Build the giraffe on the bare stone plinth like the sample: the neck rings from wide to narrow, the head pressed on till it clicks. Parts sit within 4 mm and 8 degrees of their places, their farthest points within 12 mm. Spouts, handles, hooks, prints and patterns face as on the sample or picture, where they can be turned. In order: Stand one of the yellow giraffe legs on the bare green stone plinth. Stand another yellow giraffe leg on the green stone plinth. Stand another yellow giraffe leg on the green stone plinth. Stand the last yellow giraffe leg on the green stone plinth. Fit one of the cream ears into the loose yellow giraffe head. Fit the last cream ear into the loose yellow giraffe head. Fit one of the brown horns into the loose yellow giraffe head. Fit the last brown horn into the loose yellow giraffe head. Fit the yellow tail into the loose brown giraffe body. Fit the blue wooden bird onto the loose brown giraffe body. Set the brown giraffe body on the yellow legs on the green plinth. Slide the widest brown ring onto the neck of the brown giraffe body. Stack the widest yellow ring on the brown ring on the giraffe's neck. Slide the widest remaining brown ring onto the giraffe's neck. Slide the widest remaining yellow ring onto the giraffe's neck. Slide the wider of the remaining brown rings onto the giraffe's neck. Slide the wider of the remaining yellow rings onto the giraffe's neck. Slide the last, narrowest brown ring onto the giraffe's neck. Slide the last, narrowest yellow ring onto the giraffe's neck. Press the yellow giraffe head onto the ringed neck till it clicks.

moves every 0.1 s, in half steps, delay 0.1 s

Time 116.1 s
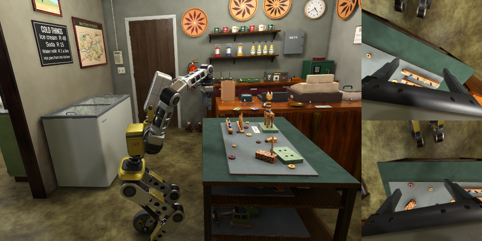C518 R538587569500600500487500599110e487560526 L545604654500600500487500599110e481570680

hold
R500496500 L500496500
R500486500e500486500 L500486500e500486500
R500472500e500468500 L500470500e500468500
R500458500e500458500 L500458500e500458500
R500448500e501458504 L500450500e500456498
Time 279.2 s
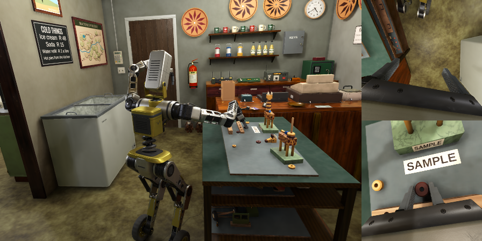C518 R628658670550587496492500400035e576619605 L470573723500600500414500551110e410539689

R500476500
R500460500
R500450498
R502450484500498500500
R505458468
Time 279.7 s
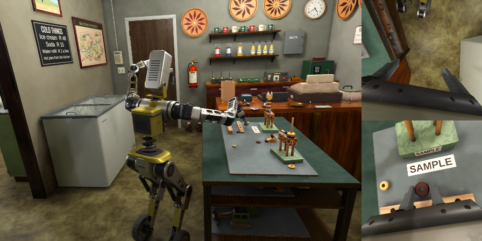C518 R628649670550587497493500400035e577615604 L470573723500600500414500551110e410539689

R508460443
R509458421
R511458407498498500500
R512462403
R512462401
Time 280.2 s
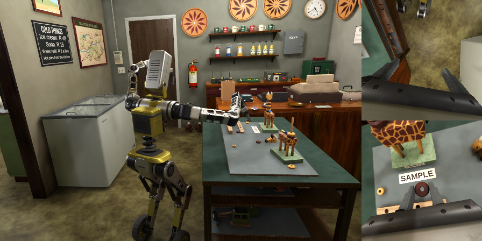C518 R630637650550586497494500400035e581611584 L470573723500600500414500551110e410539689

R512460401500498500500
R512460401
R512462403
R512462403500498502500
R512460403
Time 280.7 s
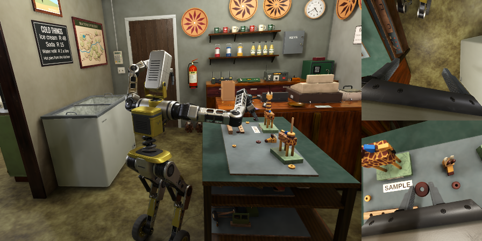C518 R633627623550586498496500400035e577601559 L470573723500600500414500551110e410539689

R512460401
R512460401
R512460401500498500500
R512462401
R512462401
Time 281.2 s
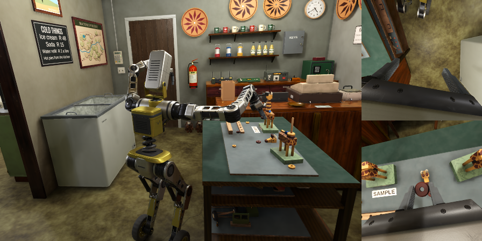C518 R637616596550587499497500400035e566587540 L470573723500600500414500551110e410539689

R514460403500498500500e460476458
R514460403e463484464
R512460401e468486471
R512460401e471490476
R512460403498498500500
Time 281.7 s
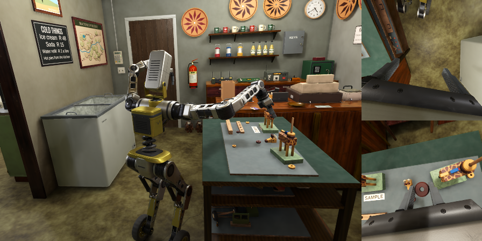C518 R640605568550587499498500400035e556582530 L470573723500600500414500551110e410539689

R512462403
R512462403
R511466413
R509470426500498500500
R505478448
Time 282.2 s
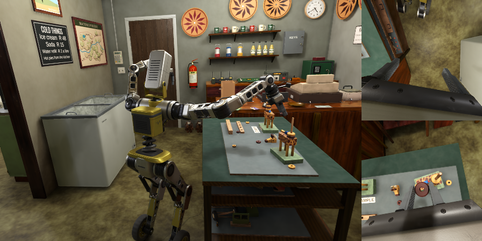C518 R643595543550587500500500400035e553579529 L470573723500600500414500551110e410539689

R504488470
R504494486
R503498494
R500500498
hold
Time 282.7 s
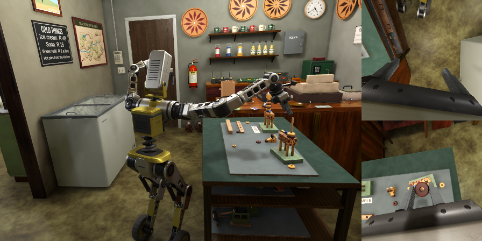C518 R644592537550587500500500400035e554579529 L470573723500600500414500551110e410539689

hold
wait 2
R511502494
R522506489
R528514488
R526518486
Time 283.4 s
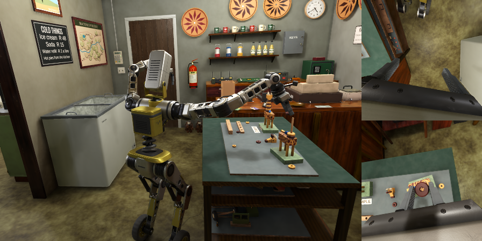C518 R647593535550587500500500400035e557579532 L470573723500600500414500551110e410539689

R516516490
R507516497
R500526500
R500540500
R500552500e490526484
